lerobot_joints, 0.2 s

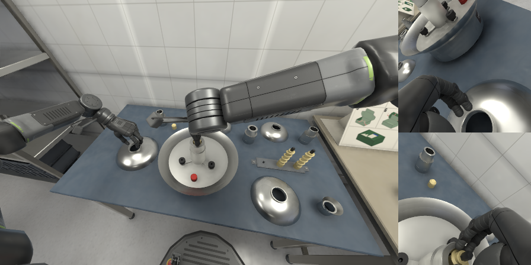R joints 127 8 -106 111 74 -69 95, 433 83 208, -1 1 -100, 97 24 -1, 19, tips 14 30 124, 23 63 125, 6 64 124, -10 43 56, -22 42 51. L joints 100 68 -108 74 135 -74 -96, 472 403 69, 0 -2 -100, 0 100 -2, 38, tips 16 -20 124, 24 -73 126, 6 -74 125, -10 -40 66, -22 -39 59. Torso joints 194. Base. Head 10 39. Camera 150 18 557, 66 13 -74, 17 -98 -2
{"right_j1.pos": 126.6, "right_j2.pos": 7.9, "right_j3.pos": -105.6, "right_j4.pos": 110.9, "right_j5.pos": 74.4, "right_j6.pos": -68.8, "right_j7.pos": 95.2, "right_grip.pos": 19, "right_thumb_x.pos": 14.5, "right_thumb_y.pos": 30.0, "right_thumb_z.pos": 124.2, "right_index_x.pos": 23.4, "right_index_y.pos": 62.7, "right_index_z.pos": 124.9, "right_middle_x.pos": 6.1, "right_middle_y.pos": 64.5, "right_middle_z.pos": 124.4, "right_ring_x.pos": -10.3, "right_ring_y.pos": 42.7, "right_ring_z.pos": 56.2, "right_little_x.pos": -22.0, "right_little_y.pos": 41.7, "right_little_z.pos": 50.8, "left_j1.pos": 100.0, "left_j2.pos": 67.6, "left_j3.pos": -108.1, "left_j4.pos": 74.1, "left_j5.pos": 134.9, "left_j6.pos": -74.3, "left_j7.pos": -95.8, "left_grip.pos": 40, "left_thumb_x.pos": 15.6, "left_thumb_y.pos": -20.3, "left_thumb_z.pos": 123.9, "left_index_x.pos": 24.1, "left_index_y.pos": -73.4, "left_index_z.pos": 125.6, "left_middle_x.pos": 6.0, "left_middle_y.pos": -73.7, "left_middle_z.pos": 125.2, "left_ring_x.pos": -9.9, "left_ring_y.pos": -40.4, "left_ring_z.pos": 65.8, "left_little_x.pos": -21.6, "left_little_y.pos": -38.8, "left_little_z.pos": 59.4, "t1.pos": 194.2, "forward.pos": 0.0, "left.pos": 0.0, "turn_left.pos": 0.0, "pan.pos": 10.0, "tilt.pos": 39.1}

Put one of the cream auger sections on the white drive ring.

{"right_j1.pos": 126.6, "right_j2.pos": 7.9, "right_j3.pos": -105.6, "right_j4.pos": 111.0, "right_j5.pos": 74.3, "right_j6.pos": -68.9, "right_j7.pos": 95.2, "right_grip.pos": 4, "right_thumb_x.pos": 15.2, "right_thumb_y.pos": 39.4, "right_thumb_z.pos": 121.9, "right_index_x.pos": 22.6, "right_index_y.pos": 57.9, "right_index_z.pos": 123.2, "right_middle_x.pos": 6.0, "right_middle_y.pos": 59.8, "right_middle_z.pos": 122.7, "right_ring_x.pos": -10.7, "right_ring_y.pos": 42.2, "right_ring_z.pos": 55.9, "right_little_x.pos": -21.6, "right_little_y.pos": 41.6, "right_little_z.pos": 50.7, "left_j1.pos": 100.1, "left_j2.pos": 67.6, "left_j3.pos": -108.1, "left_j4.pos": 74.1, "left_j5.pos": 134.9, "left_j6.pos": -74.3, "left_j7.pos": -95.8, "left_grip.pos": 41, "left_thumb_x.pos": 15.0, "left_thumb_y.pos": -18.3, "left_thumb_z.pos": 124.4, "left_index_x.pos": 24.1, "left_index_y.pos": -75.3, "left_index_z.pos": 125.6, "left_middle_x.pos": 6.0, "left_middle_y.pos": -75.7, "left_middle_z.pos": 125.2, "left_ring_x.pos": -10.0, "left_ring_y.pos": -40.3, "left_ring_z.pos": 65.4, "left_little_x.pos": -21.6, "left_little_y.pos": -39.0, "left_little_z.pos": 59.8, "t1.pos": 194.1, "forward.pos": 0.0, "left.pos": 0.0, "turn_left.pos": 0.0, "pan.pos": 10.0, "tilt.pos": 39.1}
